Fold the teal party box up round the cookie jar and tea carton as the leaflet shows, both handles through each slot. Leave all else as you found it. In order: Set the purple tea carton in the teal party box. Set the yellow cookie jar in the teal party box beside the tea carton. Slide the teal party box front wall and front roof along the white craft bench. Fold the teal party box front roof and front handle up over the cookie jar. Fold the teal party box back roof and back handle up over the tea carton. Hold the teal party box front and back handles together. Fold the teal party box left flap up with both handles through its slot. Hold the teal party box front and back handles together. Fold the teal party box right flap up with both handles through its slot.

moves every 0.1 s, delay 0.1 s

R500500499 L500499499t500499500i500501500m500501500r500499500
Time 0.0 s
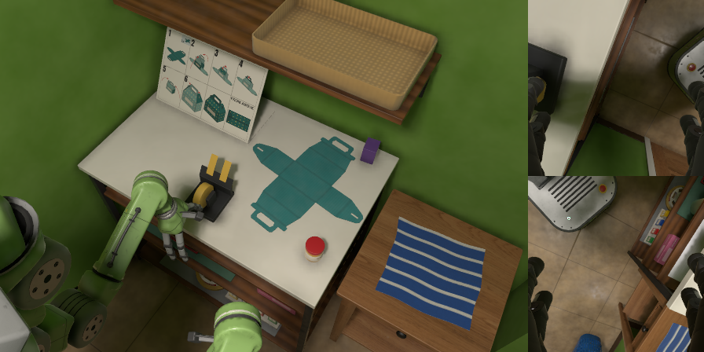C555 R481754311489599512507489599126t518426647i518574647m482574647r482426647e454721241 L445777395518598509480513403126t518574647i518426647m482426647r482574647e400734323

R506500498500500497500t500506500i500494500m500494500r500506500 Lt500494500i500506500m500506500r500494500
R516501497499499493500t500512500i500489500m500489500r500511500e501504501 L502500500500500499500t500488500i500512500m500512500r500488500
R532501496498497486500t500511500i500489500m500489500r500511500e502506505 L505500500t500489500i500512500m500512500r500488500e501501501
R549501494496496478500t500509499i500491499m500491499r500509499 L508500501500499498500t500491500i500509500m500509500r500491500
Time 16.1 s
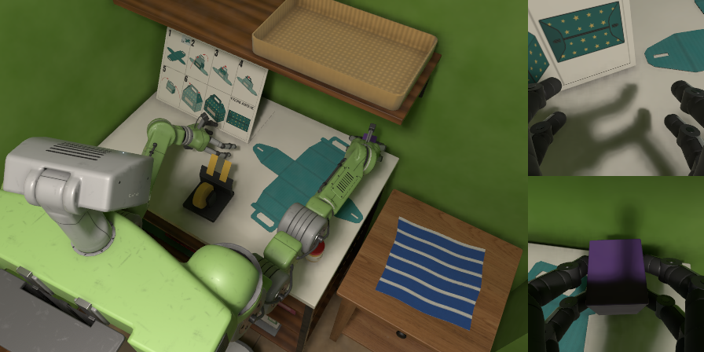C555 R581790479523566572595499469040t518473647i518528646m482529646r482473646e520738372 L463795493564564543556500417100t518558646i518442647m482442647r482558647e401767393

R447495483501467500500
R444498483501465501500
R443498483500464501500
R443498483500464501500
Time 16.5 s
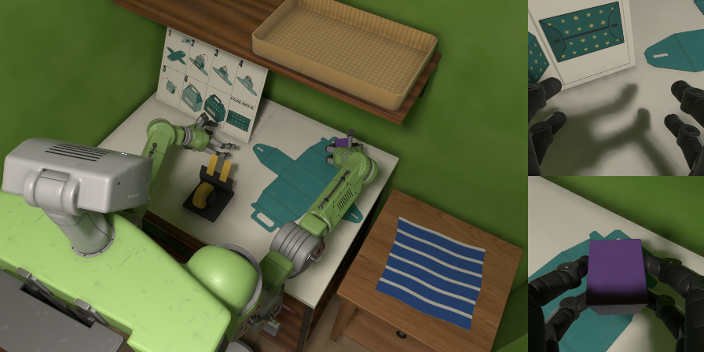C555 R558789473488566575599499516040t518473647i518528646m482529646r482473646e517743365 L463795492564564543556500417100t518558646i518442647m482442647r482558647e401767393

R443498484500464501500
R445499484500465501500
R449501486500468500500
R461508489500476500500
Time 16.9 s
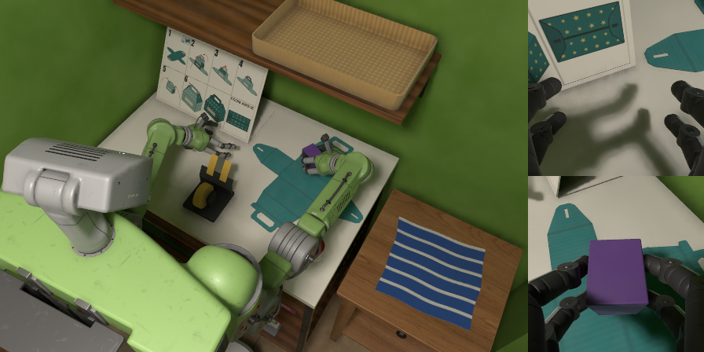C555 R534789466455566561580499560040t518473647i518528646m482529646r482473646e516742366 L463795492564564543556500417100t518558646i518442647m482442647r482558647e401767393

R474515493500484501500
R486519495499491501500
R495518498
R499514499
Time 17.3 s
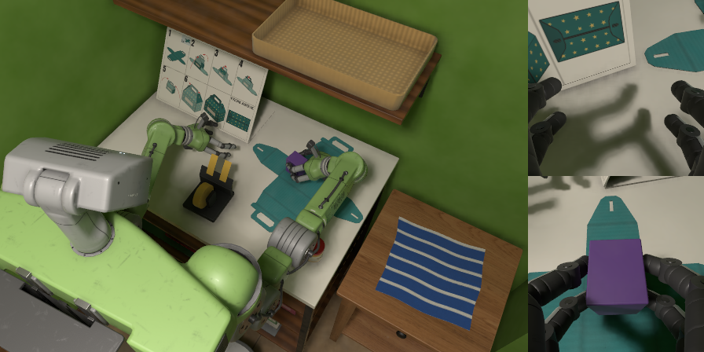C555 R527796464446566553570500571040t518473647i518528646m482529646r482473646e516743369 L463795493564564543556500417100t518558646i518442647m482442647r482558647e401767393

R500507499
hold
hold
hold
R499500499t500507498i500490498m500490498r500509498
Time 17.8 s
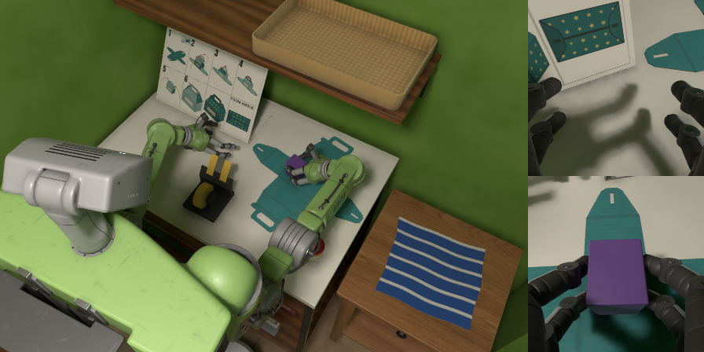C555 R527798464446566553570500571041t518472646i518529646m482529646r482472646e517743369 L463795492564564543556500417100t518558646i518442647m482442647r482558647e401767393

Rt500502499i500496499m500497499r500503499
Rt500499500i500501500m500501500r500499500
Rt500499500i500501500m500501500r500499500
Rt500498500i500502500m500502500r500498500
Rt500498500i500502500m500502500r500498500
Rt500494500i500505500m500505500r500494500
Rt500489500i500510500m500510500r500489500
Rt500485500i500515500m500515500r500485500
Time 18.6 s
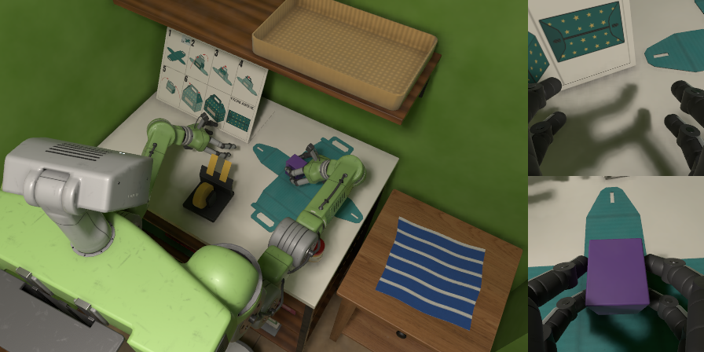C555 R527798464446566553570500571055t518465647i518535647m482535646r482466646e516744369 L463795493564564543556500417100t518558646i518442647m482442647r482558647e401767393

Rt500483500i500518500m500518500r500483500
Ri500513500m500512500r500487500
hold
Rm500502500
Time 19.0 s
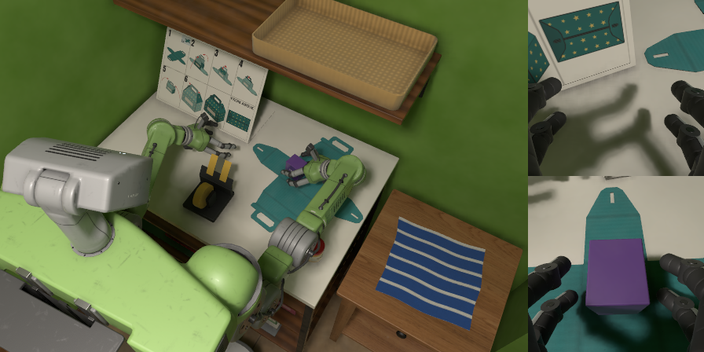C555 R527798464446566553570500571088t518448647i518552647m482551647r482449647e516744369 L463795492564564543556500417100t518558646i518442647m482442647r482558647e401767393

hold
Rr500499500
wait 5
R500499499
R502496497
R504492495e502502497
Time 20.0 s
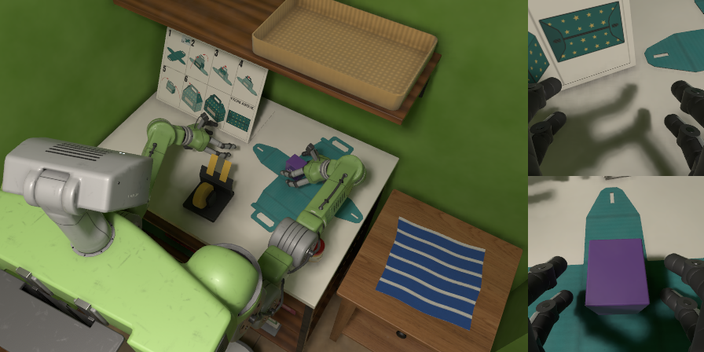C555 R527798464446566553570500571089t518448647i518552647m482552647r482448647e517743369 L463795493564564543556500417100t518558646i518442647m482442647r482558647e401767393

R508483490e502503494
R512475485e504499492
R515467482
R514465479
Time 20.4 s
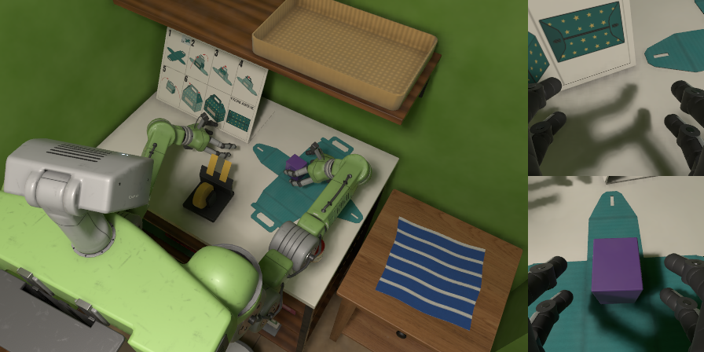C555 R532789459447566553570499571089t518448647i518552647m482552647r482448647e517743365 L463795493564564543556500417100t518558646i518442647m482442647r482558647e401767393

R513471470501501501500
R511481460501502501500
R509492450500502501500
R508498444500502501500
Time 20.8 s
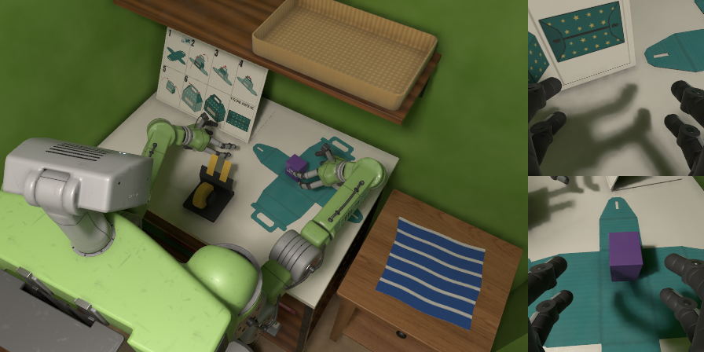C555 R537780447448565555572499569089t518448647i518552647m482552647r482448647e515743354 L463795493564564542556500417100t518558646i518442647m482442647r482558647e401767393

R507501441501502501500
R507502441501502502500
R508502441501502502500e487512469 Le500499501
R508503441500502502500e488517472 Le500498501
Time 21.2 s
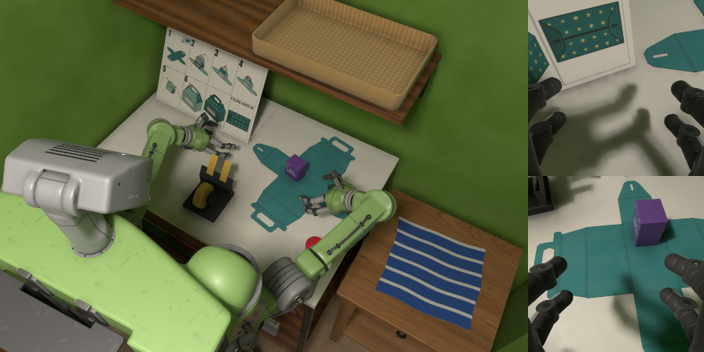C555 R540780419450563559575499566089t518448647i518552647m482552647r482448647e509747339 L463795492564564543556500417100t518558646i518442647m482442647r482558647e401767393

R508503441500502501500e488515474 Le500498501
R508502441500502501500
R507502441500502501500
R506503443500502502500
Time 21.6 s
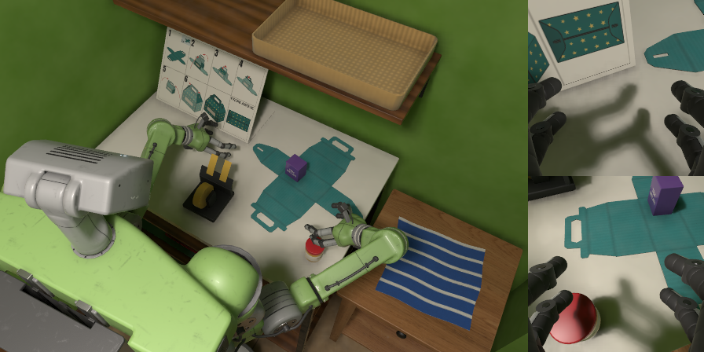C555 R544781398451563561578499563089t518448647i518552647m482552647r482448647e503750328 L463795492564564543556500417100t518558646i518442647m482442647r482558647e401766393

R505508452500502502500
R503513463500501501500
R500516479
R498515492500500500500
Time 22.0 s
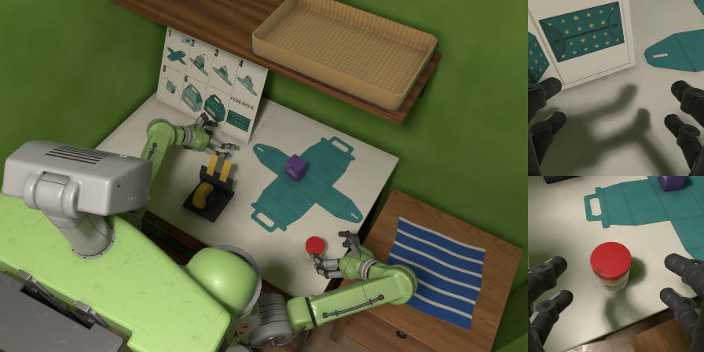C555 R545786379452562563579499561089t518448647i518552647m482552647r482448647e500749324 L463795492564564543556500417100t518558646i518442647m482442647r482558647e401766393

R498509499
hold
hold
hold
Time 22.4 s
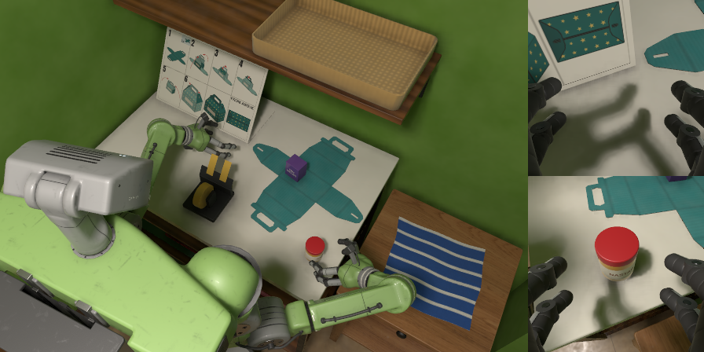C555 R545788379452561563580500561089t518448647i518552647m482552647r482448647e499751324 L463795492564564543556500417100t518558646i518442647m482442647r482558647e401767393

R497502503t500505500i500495500m500495500r500505500
R494506507e497510501 Le500499501
R489511512i500495500m500495500r500505500
R486515516t500502500i500495500m500495500r500505500
R485516517i500495500m500495500r500505500
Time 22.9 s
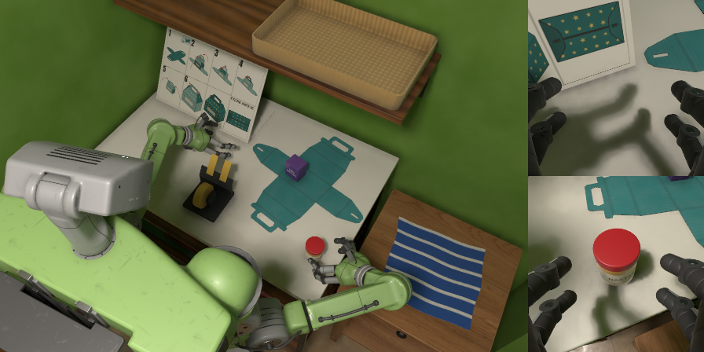C555 R542792383452562563580500561079t518453647i518548647m482547647r482453647e497756324 L463795492564564543556500417100t518558646i518442647m482442647r482558647e401766393

R486516516t500502500i500495500m500495500r500505500
R489512512t500503500i500495500m500495500r500505500
R493508508t500503500i500495500m500495500r500505500
R496504504t500504500i500495500m500495500r500505500
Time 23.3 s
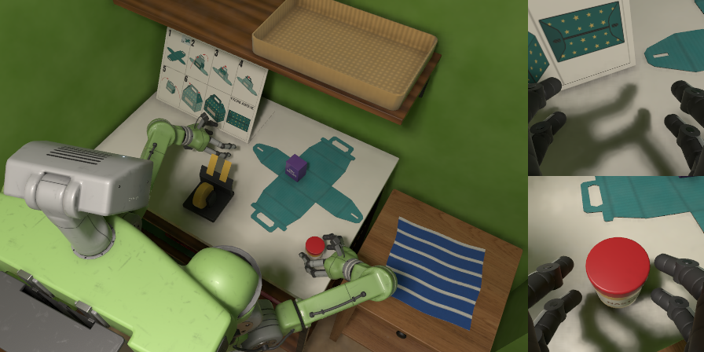C555 R537798390452562563579500561071t518455647i518542647m482541647r482458647e494759324 L463795492564564543556500417100t518558646i518442647m482442647r482558647e401766393

Rt500505500i500495500m500495500r500505500
Rt500505500i500495500m500495500r500505500
Rt500505500i500495500m500495500r500505500
Rt500505500i500495500m500495500r500505500
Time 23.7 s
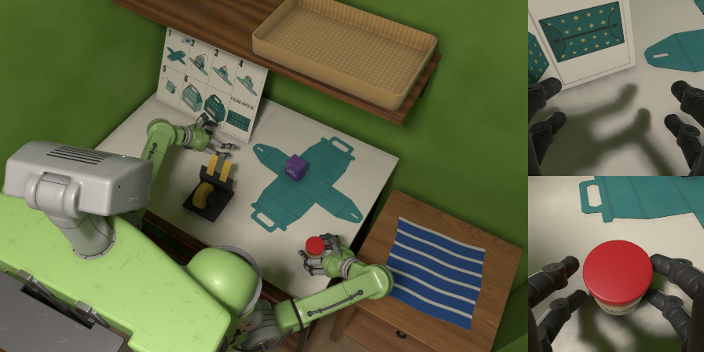C555 R537799390452562563580500561060t518461647i518536647m482536647r482464647e494760324 L463795492564564543556500417100t518558646i518442647m482442647r482558647e401766393

Rt500505500i500495500m500495500r500505500
Rt500505500i500495500m500495500r500505500
Rt500505500i500499500m500495500r500501500
Rt500502500m500500499
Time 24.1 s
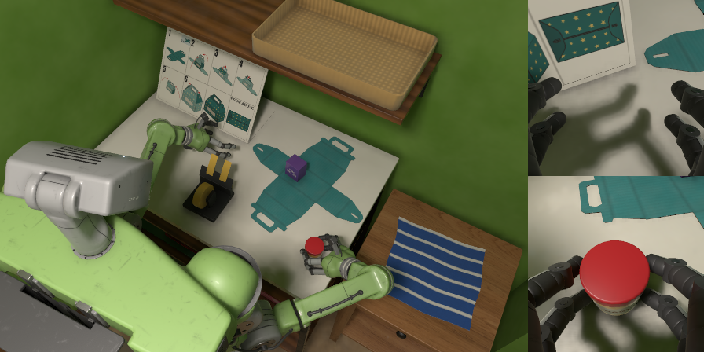C555 R537799390452561563580500561050t518467647i518532647m482531647r482468647e494760324 L463795492564564543556500417100t518558646i518442647m482442647r482558647e401766393

Rt500503500i500494499m500494499r500506499
Rt500507498i500487497m500489497r500512497
Rt500510497i500484496m500485496r500515496
Rt500509498m500486497
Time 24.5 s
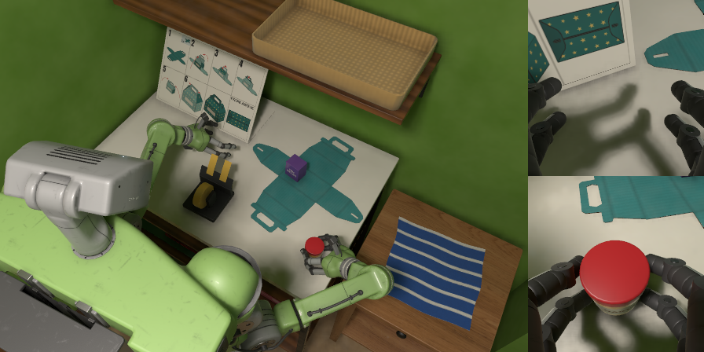C555 R537799390452562563580500561047t518468647i518531646m482530646r482469646e494760324 L463795492564564543556500417100t518558646i518442647m482442647r482558647e401766393

R500498500r500514497
R500493500i500487497
R500486501
R500480509
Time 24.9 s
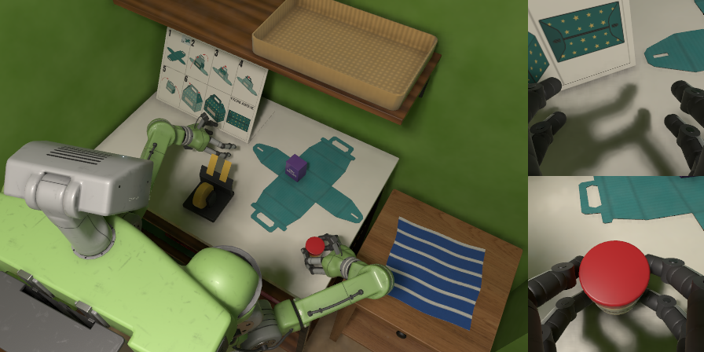C555 R537797391452561563580500560046t518468646i518530646m482530646r482469646e494759324 L463795492564564543556500417100t518558646i518442647m482442647r482558647e401766393

R502478520500501500500
R505483537500502500500
R506491550500503500500
R507495558501503500500
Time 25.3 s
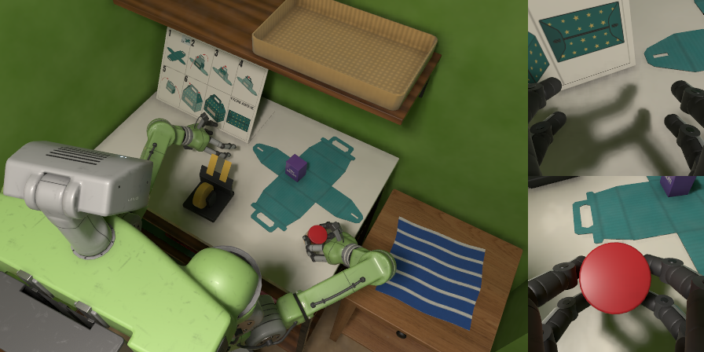C555 R538790402453562563581500559044t518470646i518529646m482527646r482471646e500757329 L463795492564564543556500417100t518558646i518442647m482442647r482558647e401766393

R508497560501504500500
R508497560501504499500
R508497559500504499500
R507498557500504499500
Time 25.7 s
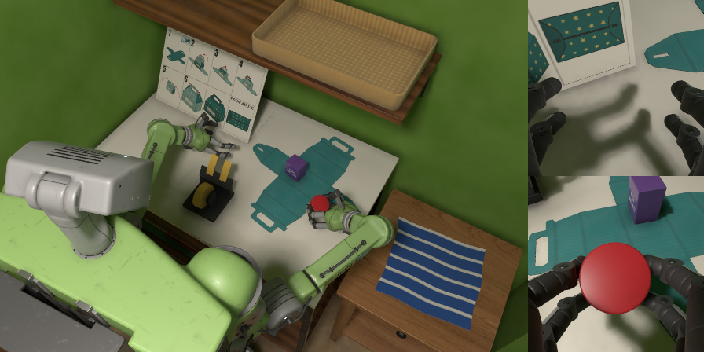C555 R542789427456561565583500556044t518470646i518529646m482527646r482471646e509756342 L463795493563564543556500417100t518558646i518442647m482442647r482558647e401766393

R505501553501504499500
R500508540
R496515527501503499500
R494518515
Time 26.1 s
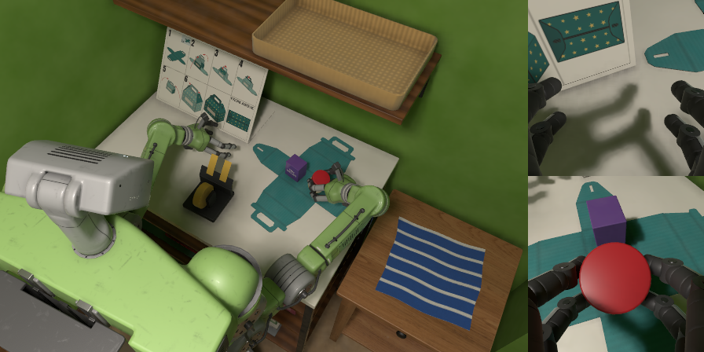C555 R543791447458561567585500553044t518470646i518529646m482527646r482471646e514755352 L463795493563564543556500417100t518558646i518442647m482442647r482558647e401766393

R493517507
R495513503
R497507501500500500500
R499503500500500500500
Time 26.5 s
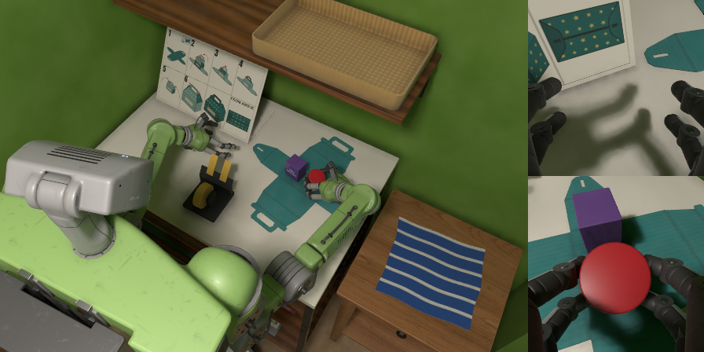C555 R541797451459561568585499552044t519470646i518529646m482527646r482471646e513757353 L463795492564564543556500417100t518558646i518442647m482442647r482558647e401766393

hold
hold
R500499500
hold
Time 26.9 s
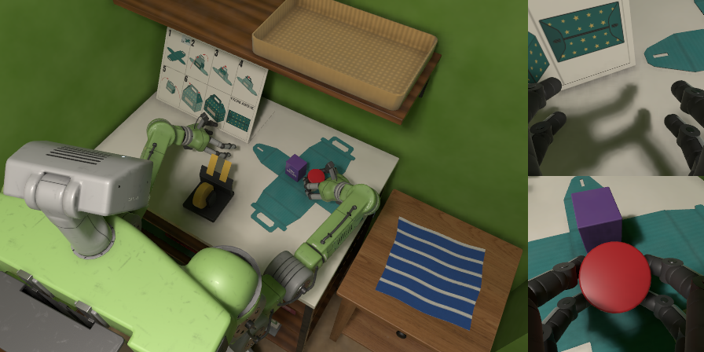C555 R541797451459561568585500552044t519470646i518529646m482527646r482471646e513756353 L463795492564564543556500417100t518558646i518442647m482442647r482558647e401766393

hold
hold
R499500498
R499499499
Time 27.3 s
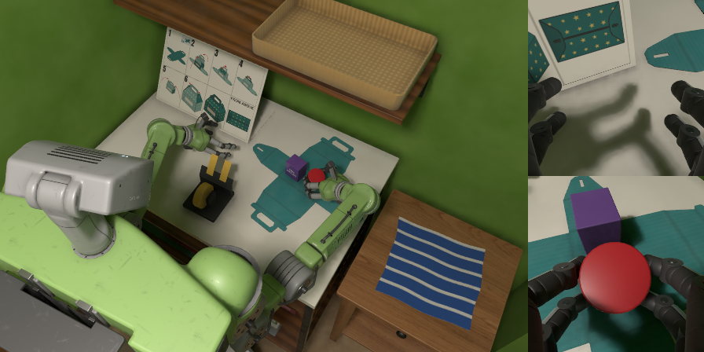C555 R541797451459561568585500552044t519470646i518529646m482527646r482471646e513756353 L463795492564564543556500417100t518558646i518442647m482442647r482558647e401766393

hold
hold
hold
Rt500505499i500491498m500493498r500509498 L499489499
Rt500502500i500497500m500497500r500503500 L500477499
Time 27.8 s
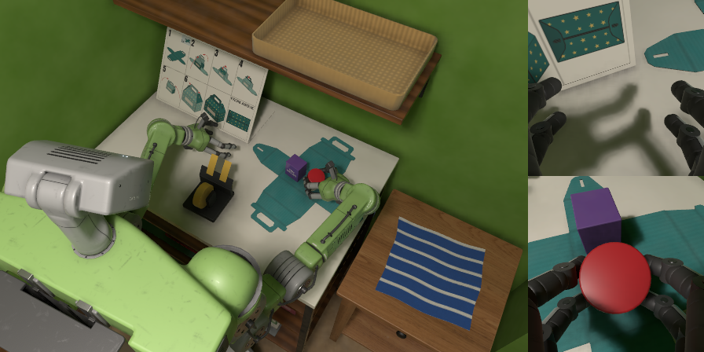C555 R541797451459561568585500552044t519470646i518529646m482527646r482471646e513756353 L463795492564565543556500417100t518558646i518442647m482442647r482558647e401766393

Rt500499500i500501500m500501500r500499500 L500460499
Rt500499500i500501500m500501500r500499500 L501449498500501500500
Rt500498500i500502500m500502500r500498500 L508447492500503500500
R500499499t500498500i500502500m500502500r500498500 L517453484500506500500
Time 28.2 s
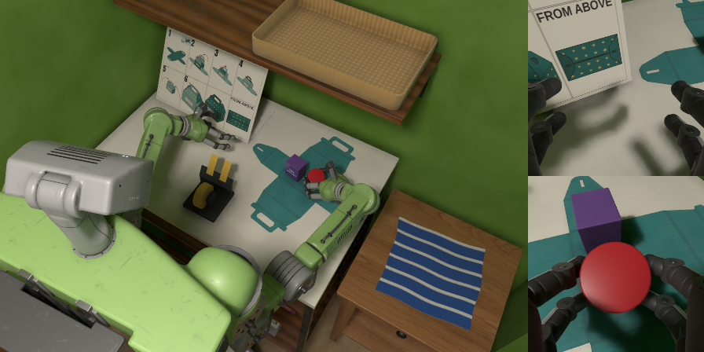C555 R541797451459561568585500552047t519468646i518531646m482529646r482469646e513756353 L464777492564564542555500416100t518558646i518442647m482442647r482558647e403760395

R501498496t500494500i500506500m500508500r500494500 L528464474500510500500
R503496492t500489500i500511500m500513500r500489500 L537472466500513500500
R507487486t500487500i500514500m500516500r500486500 L542476462499514500500
R509477482t500491500 L542477461499515500500
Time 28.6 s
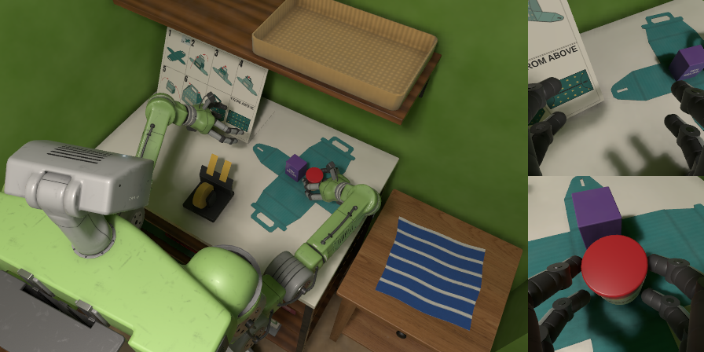C555 R542796449459562568586500552064t519459646i518539647m482538646r482462646e513756351 L477763480569564533542501409100t518558646i518442647m482442647r482558647e407755395

R509467482t500496500 L540479463500515500500
R505462487500501500500i500502500 L536482467500513499500
R493460500499505500500 L525487476500509499500
R480461514498508500500 L513492486499505500500
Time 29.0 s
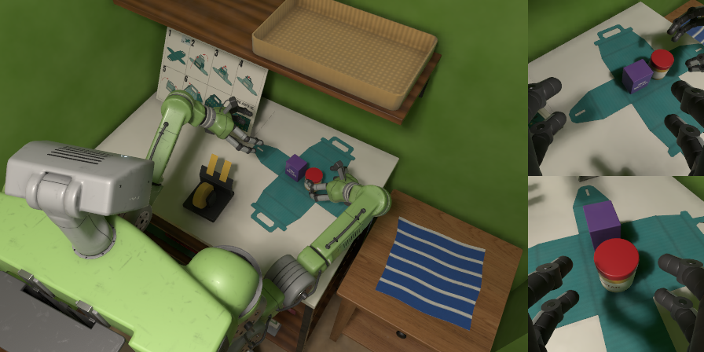C555 R546783443461561568587499550078t519453646i518547646m482547646r482454646e512752348 L493755465574564519524500403100t518558646i518442647m482442647r482558647e412751395

R469463526498510499500 L504496494
R465466531499511499500 L500498499500501499500
R470474525499509499500
R480483516499506500500
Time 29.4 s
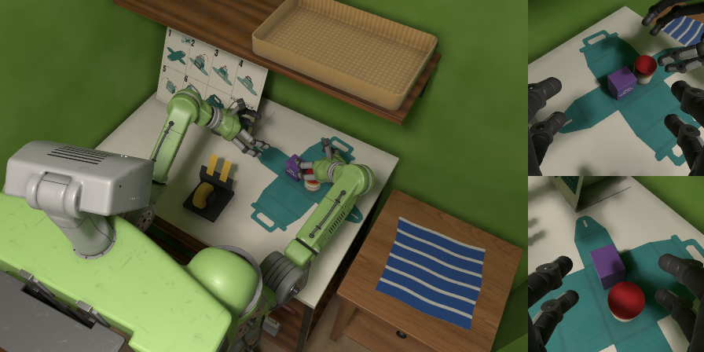C555 R533767455473564572593500536078t519453646i518547646m482547646r482454646e505749351 L495754463575564516521500402100t518558646i518442647m482442647r482558647e413751396

R490491507500503500500
R497497502
hold
hold
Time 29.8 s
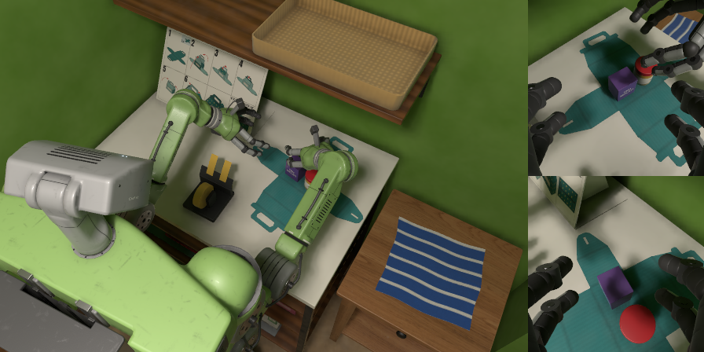C555 R530765457475564572594500533078t519453646i518547646m482547646r482454646e504749352 L495754463575564516521500402100t518558646i518442647m482442647r482558647e413751396

hold
R499499499
hold
L498499499
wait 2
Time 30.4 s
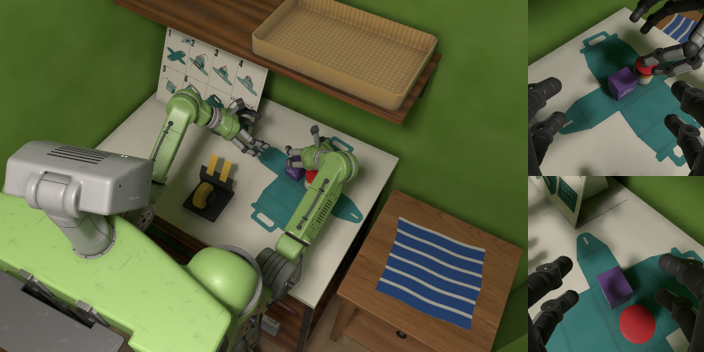C555 R530765457475564572594500533078t519453646i518547646m482547646r482454646e504749352 L495754463575564516521500402100t518558646i518442647m482442647r482558647e412751395

hold
L500500499 B498498500
B490493498
B480485497
L500497495 B469476495
